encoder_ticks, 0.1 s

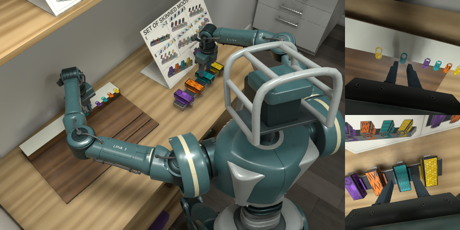R joints 103 7 -117 56 -64 76 9, 581 -55 878, 1 1 -100, 57 -82 -1, 50. L joints 94 61 -96 64 -87 89 32, 517 497 879, 0 0 -100, 49 -87 0, 24. Torso joints 307. Base. Camera -337 350 1876, 58 -15 -80, -29 -96 -3
3224,2122,714,2687,1323,2917,2145,50,3118,2744,960,2774,1058,3059,2414,24,307,0,0,2048

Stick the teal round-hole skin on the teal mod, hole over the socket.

3221,2121,711,2688,1320,2914,2148,50,3114,2744,959,2773,1058,3055,2412,24,307,0,0,2048
